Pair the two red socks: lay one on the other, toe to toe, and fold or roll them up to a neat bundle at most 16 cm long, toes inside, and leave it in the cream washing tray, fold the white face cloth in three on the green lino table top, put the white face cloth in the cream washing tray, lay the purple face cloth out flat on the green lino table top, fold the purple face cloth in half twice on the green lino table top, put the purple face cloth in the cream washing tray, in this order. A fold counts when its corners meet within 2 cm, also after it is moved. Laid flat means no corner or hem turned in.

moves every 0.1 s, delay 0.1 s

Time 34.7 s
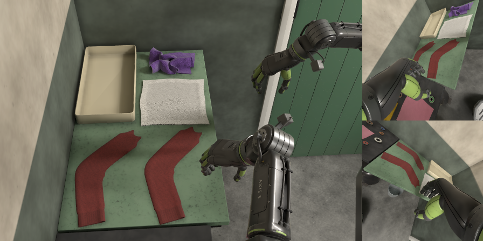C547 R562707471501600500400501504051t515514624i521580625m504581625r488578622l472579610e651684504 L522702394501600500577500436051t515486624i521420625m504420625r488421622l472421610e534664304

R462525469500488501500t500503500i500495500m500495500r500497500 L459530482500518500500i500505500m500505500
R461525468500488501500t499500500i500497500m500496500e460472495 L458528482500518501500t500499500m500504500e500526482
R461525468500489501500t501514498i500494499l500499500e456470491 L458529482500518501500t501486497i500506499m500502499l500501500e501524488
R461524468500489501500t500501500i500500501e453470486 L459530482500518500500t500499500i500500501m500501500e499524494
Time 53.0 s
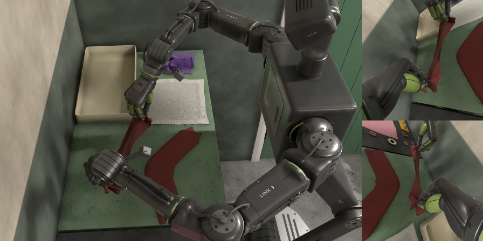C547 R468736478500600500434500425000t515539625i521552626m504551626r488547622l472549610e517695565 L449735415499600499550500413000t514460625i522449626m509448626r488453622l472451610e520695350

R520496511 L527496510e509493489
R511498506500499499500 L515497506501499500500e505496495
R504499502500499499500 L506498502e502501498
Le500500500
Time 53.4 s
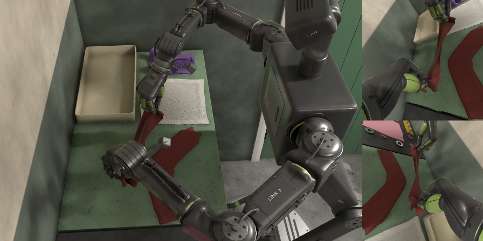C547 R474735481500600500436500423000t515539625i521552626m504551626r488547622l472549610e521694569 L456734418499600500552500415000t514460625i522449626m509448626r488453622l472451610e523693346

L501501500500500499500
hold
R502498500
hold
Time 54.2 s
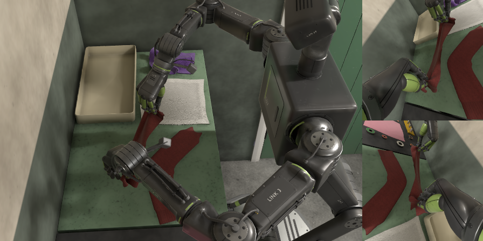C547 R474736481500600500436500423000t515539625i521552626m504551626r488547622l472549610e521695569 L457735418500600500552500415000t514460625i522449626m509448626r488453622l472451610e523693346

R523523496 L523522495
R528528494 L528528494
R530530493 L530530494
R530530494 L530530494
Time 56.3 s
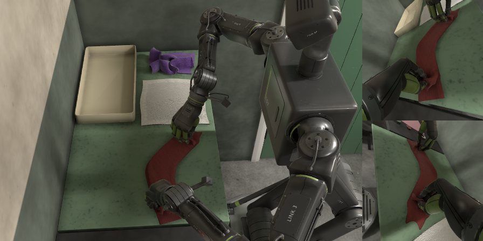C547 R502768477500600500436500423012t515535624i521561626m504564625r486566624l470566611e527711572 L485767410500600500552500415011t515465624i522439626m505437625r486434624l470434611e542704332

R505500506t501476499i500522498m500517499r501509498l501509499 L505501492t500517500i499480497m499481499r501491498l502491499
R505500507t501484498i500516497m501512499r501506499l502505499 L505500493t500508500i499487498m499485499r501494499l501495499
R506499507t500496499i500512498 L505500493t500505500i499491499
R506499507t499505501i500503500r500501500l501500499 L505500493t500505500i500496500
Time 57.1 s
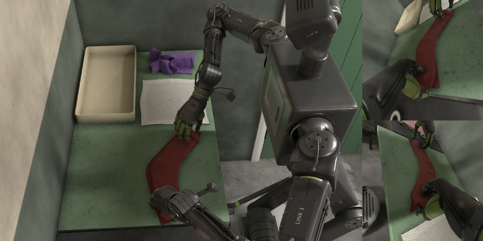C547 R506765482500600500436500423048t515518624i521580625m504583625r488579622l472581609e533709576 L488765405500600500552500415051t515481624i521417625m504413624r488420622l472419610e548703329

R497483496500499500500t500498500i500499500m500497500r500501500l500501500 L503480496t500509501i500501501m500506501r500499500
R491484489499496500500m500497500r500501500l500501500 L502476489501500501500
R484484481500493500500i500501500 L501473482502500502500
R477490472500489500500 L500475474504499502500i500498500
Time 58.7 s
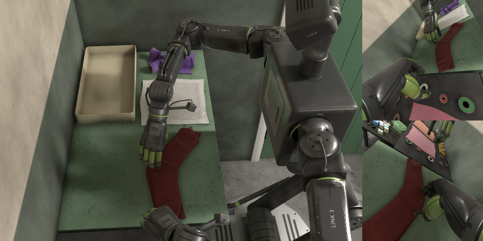C547 R478759450500600500478500402050t515514624i521579625m504579625r488580622l473582609e504706546 L485741376490598515554518418050t515486625i521421626m504420626r488420622l472419610e571694322

L500500502
L500500503
hold
hold
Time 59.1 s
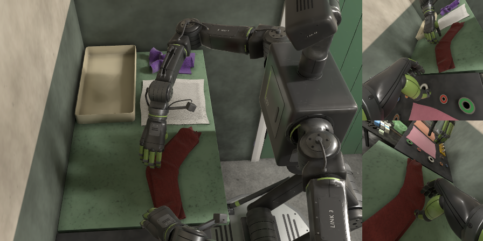C547 R478759449500600500479500402050t515514624i521579625m504579625r488580622l473582609e504706545 L485741376490598515554518418050t515486625i521421626m504420626r488420622l472419610e570694322

hold
R501506502
R501514503
R502518503
R502517503
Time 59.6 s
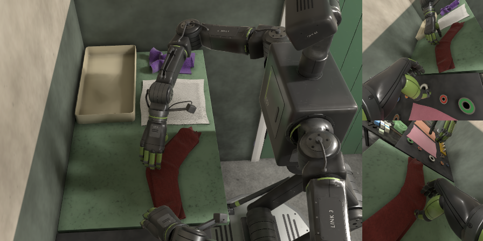C547 R478762450500600500479500402050t515514624i521579625m504579625r488580622l472582609e504707546 L485741376490598515554518418050t515486625i521421626m504420626r488420622l472419610e570694322

R501514502
R501509501
hold
hold
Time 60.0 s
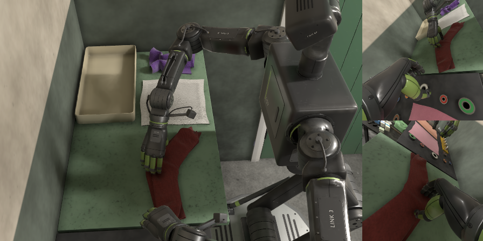C547 R478768450500600500479500402050t515514624i521579625m504579625r488580622l473582609e505710546 L485741376490598515554518418050t515486625i521421626m504420626r488420622l472419610e570694322

hold
R501503501t500505500i500495500m500496500r500495500l500495500
R501504501
Ri500495500m500496500r500495500l500495500
Rt500505500i500495500m500496500r500495500l500495500
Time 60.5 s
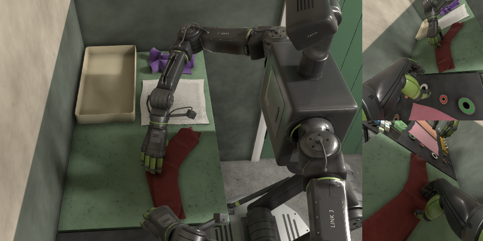C547 R478768450500600499479499402047t515515624i521577625m504577625r488577622l472578609e505711545 L485741376490598515554518418050t515486625i521421626m504420626r488420622l472419610e570695322

Ri500495500m500496501r500495500l500495500
Rt499500500i500495500m500496501r500495500l500495500
Rt500499500i500495500m500496500r500495500l500495500
Ri500494500m500495500r500495500l500495500
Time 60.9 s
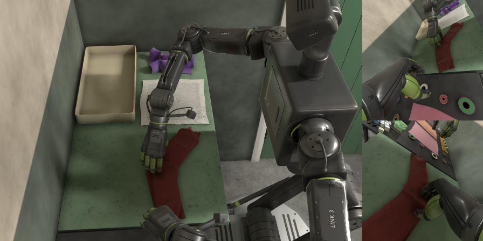C547 R478768450500600499479499402042t515516624i521574626m504573625r488571622l472572609e505711545 L485741376490598515554518418050t515486625i521421626m504420626r488420622l472419610e570695322

Ri500494500m500495500r500495500l500495500
Ri500494500m500495500r500495500l500495500
Ri500493500m500495500r500495500l500495500
Ri500493499m500495500r500495500l500495500
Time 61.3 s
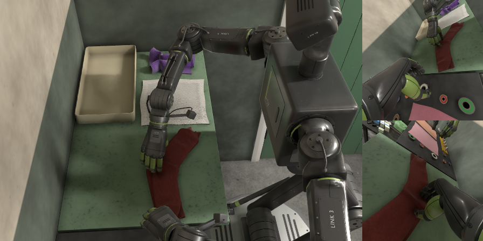C547 R478768449500600499479499402039t515515624i521570626m504569625r488565622l472566609e505711545 L485741376490598515554518418050t515486625i521421626m504420626r488420622l472419610e570695322

Ri500492499m500495500r500495500l500495500
Ri500492499m500495500r500495500l500495500
Rm500495500r500495500l500495500
Ri500494500m500495500r500495500l500495500
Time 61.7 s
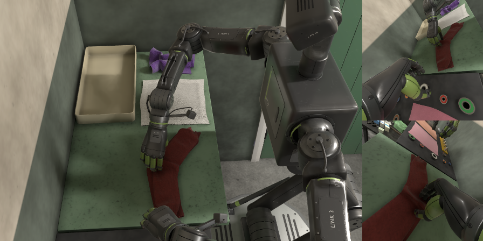C547 R478768449500600499479499402033t515515624i521564626m504563625r488558622l472560609e505711545 L485741376490598515554518418050t515486625i521421626m504420626r488420622l472419610e570695322

Ri500494500m500495500r500495500l501494500
Ri500493500m500495500r500495500l501494500
Ri500497499m500495500r500495500l501494500
Rm500495500r500495500
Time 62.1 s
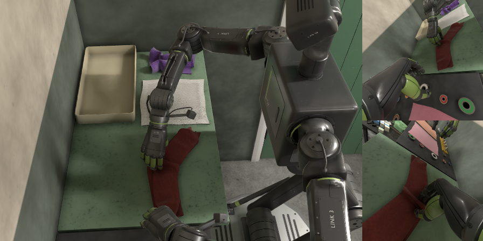C547 R478768449500600499479499402028t515515624i521559626m504558625r488552622l472553609e505711545 L485741376490598515554518418050t515486625i521421626m504420626r488420622l472419610e570695322

Rm500495500
R502503504m500494500
R502499504m500497500
R502493503t501521497i499493498m500496498r500502500l500503500
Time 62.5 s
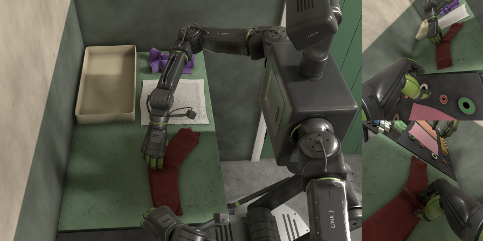C547 R478768450500600499479499402024t515516624i521558625m504553626r488547622l473549609e505710545 L485741376490598515554518418050t515486625i521421626m504420626r488420622l472419610e570695322

R501482502t502536491i499485495m501493496l500502500
R501471499500501500500t504544484i499480491m501490494r500501500e496483500
R502464494500502500500t504532486i499482492m501489495r500498500l500498500
R502460489500504500500t504531486
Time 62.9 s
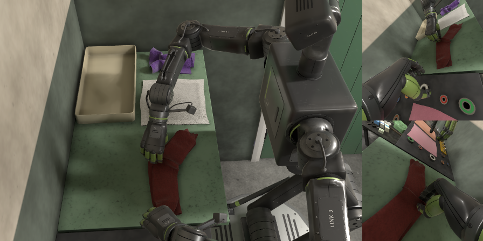C547 R478761450500600500479500402002t515533622i520551624m504550624r488549622l473551609e505707546 L485741376490598515554518418050t515486625i521421626m504420626r488420622l472419610e570695322

R502456483500506500500t504532485i500481492m501487495
R503455478500506500500t504533484i499479491m500486494
R504454476500507500500t504534484
R504454476499508500500t505535483i497478490e491471477 Le499500500
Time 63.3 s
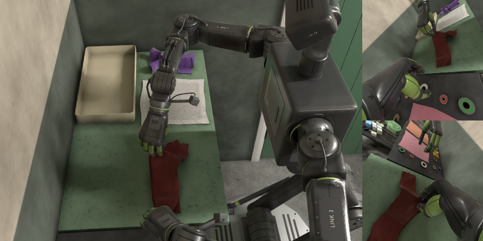C547 R479743443500600500471500404001t515534623i521550625m502549626r488547622l473549609e501698540 L485741376490598515554518418050t515486625i521421626m504420626r488420622l472419610e570695322

R504456478499507500500t504536483
R503459480500507500500t504537482i498478489
R503469485500505501500
R502480491500503501500
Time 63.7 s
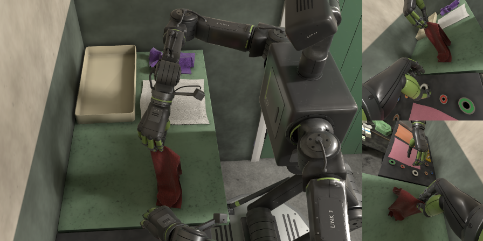C547 R480724432500600500461500408001t516533624i521549625m505549626r488547622l473549609e497686531 L485741376490598515554518418050t515486625i521421626m504420626r488420622l472419610e570694322

R501490496i497478488
R501496500
hold
Rm500487492
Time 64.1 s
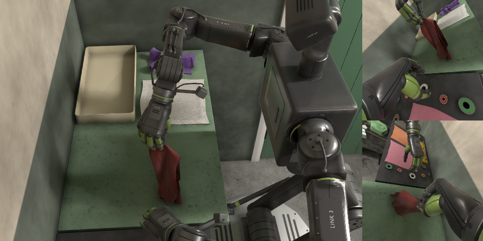C547 R481719430500600500458500409001t516533624i521549625m505549627r488547622l473549609e497682527 L485741376490598515554518418050t515486625i521421626m504420626r488420622l472419610e570694322

Ri497478489
hold
hold
R501500502t505539481i497478488
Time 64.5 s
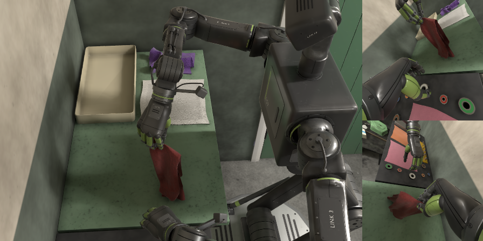C547 R481719430500600500458500409001t515533624i521548625m504549626r488547622l473549609e497682527 L485741376490598515554518418050t515486625i521421626m504420626r488420622l472419610e570694322

hold
R501499502
hold
hold
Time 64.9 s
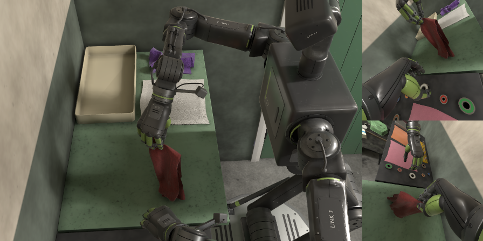C547 R481719430500600500459500409001t515533624i522549625m503549626r488547622l473549609e497683528 L485741376490598515554518418050t515486625i521421626m504420626r488420622l472419610e570694322

hold
R500501501497500501500
R499504501494500502500
R499509501490500504500
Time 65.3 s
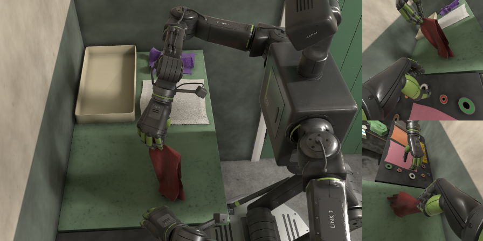C547 R480719430499600498459498409001t515534624i522549625m503549626r488547622l473549609e497683528 L485741376490598515554518418050t515486625i521421626m504420626r488420622l472419610e570694322

R498512502487500506500
R500516507486500506500
R503520514487500506500
R507524522490500505500e515525532
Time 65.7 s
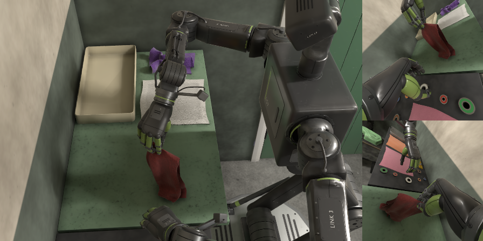C547 R479725430492598481459480411001t515534624i522550625m503549627r488547622l473549609e499692537 L485741376490598515554518418050t515486625i521421626m504420626r488420622l472419610e570694322

R509527529492500503500
R511529533493500503500
R511530534494500503500
R512530534495500502500
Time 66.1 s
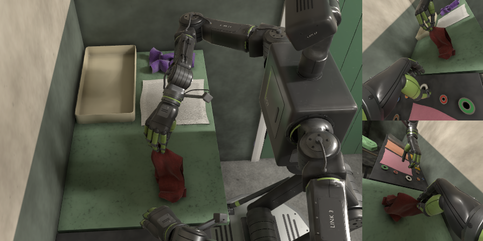C547 R483738443485593467461464415000t515534624i522550626m503550627r488547622l473549609e511707557 L485741376490598515554518418050t515486625i521421626m504420626r488420622l472419610e570695322

R511528533495500502500
R511527532
R511527532498500501500
R511525531
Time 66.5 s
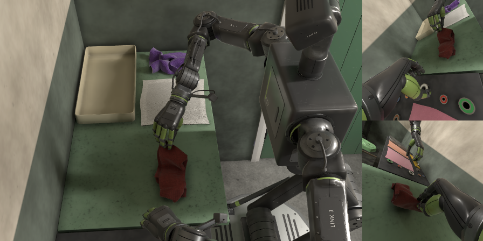C547 R486749455483591462462459417000t515534624i522550626m503550627r488547622l473549609e522711567 L485741376490598515554518418050t515486625i521421626m504420626r488420622l472419610e570695322

R510524530
R509522527
R508520523
R506517517
